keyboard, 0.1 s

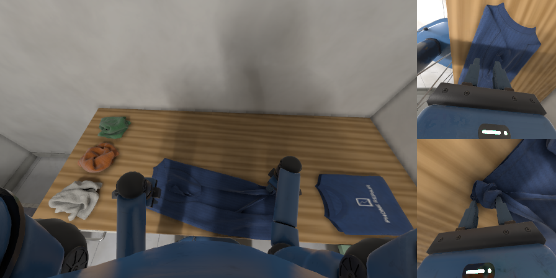R 318 818 298, -1 100 0, -75 -1 -66, 41. L -216 685 206, 0 99 15, 5 -15 99, 32. Base. Head 3 54. Camera 1651, 0 81 58, 100 0 0

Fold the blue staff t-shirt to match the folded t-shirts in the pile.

R> x10
